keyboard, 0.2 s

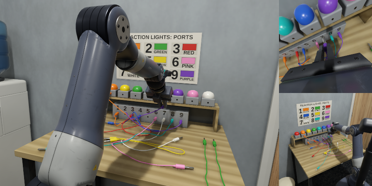R 120 224 847, 29 74 61, 90 0 -43, 12. Base. Camera 1175, 1 20 98, 100 -3 0

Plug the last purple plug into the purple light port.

> d25 r15 s4 q6 x12
